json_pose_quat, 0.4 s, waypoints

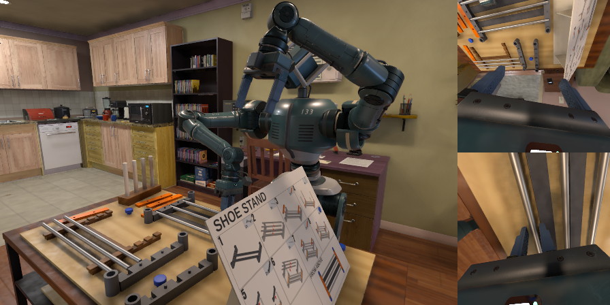R 415 -100 35, 20 1 -98, 98 3 21, 23. L 557 100 420, 29 -18 -94, 35 93 -7, 110. Base. Camera 1092 443 436, -77 -60 -20, -62 79 0
{"right": {"position": [0.415, -0.100, 0.035], "rotation": [0.071, 0.691, 0.715, 0.075], "gripper": 0.023}, "left": {"position": [0.557, 0.100, 0.420], "rotation": [0.160, 0.171, 0.970, -0.065], "gripper": 0.110}, "base": [0.000, 0.000, 0.000]}

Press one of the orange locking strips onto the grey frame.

{"right": {"position": [0.412, -0.099, 0.048], "gripper": 0.032}}
